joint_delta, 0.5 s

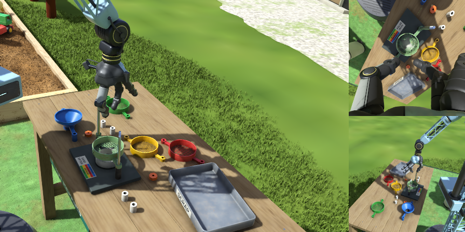R joints -17 29 39 123 -30 37 -24, 402 403 1022, -1 0 -100, -18 98 0, 33, tips 0 -29 176, 30 124 157, 0 27 178, -30 123 158. Torso joints 584. Base. Camera 1096 -392 1652, -41 75 -52, 83 54 12

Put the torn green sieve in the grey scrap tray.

R478504489508480486517501t500500500i500500500m500500500r500502499
